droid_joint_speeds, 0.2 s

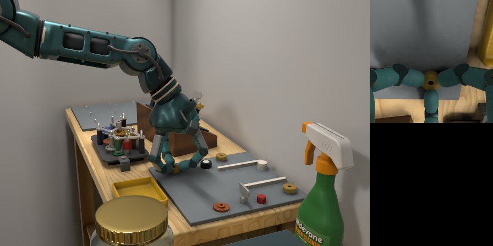R joints -15 4 74 -21 -42 -146, 443 73 14, 0 0 -100, -99 12 0, 19, tips 0 -19 136, 15 9 136, -15 9 136. Torso joints 840. Base. Camera 458 -701 379, 1 95 -32, 100 -1 1

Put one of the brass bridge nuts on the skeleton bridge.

[0.00, 0.00, 0.01, 0.00, -0.01, 0.00, 0.97, 0.000, 0.006, -0.003, -0.009, -0.004, -0.006, 0.009, -0.003, -0.006, 0.000, 0.000, 0.000, 0.00]
